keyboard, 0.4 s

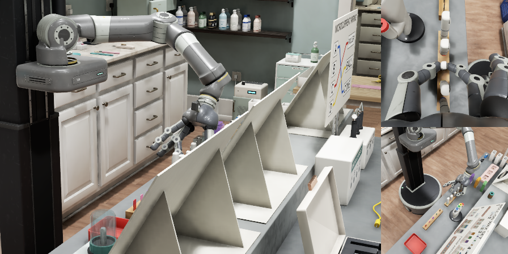R 6 629 1862, -30 79 -53, -91 -6 42, 11, tips 0 -20 174, 30 107 169, 0 15 176, -30 107 169. Camera 1536, 1 27 96, 100 -2 0

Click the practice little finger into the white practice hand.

> r21 x11 index 0 -7 3 ring 0 -7 3
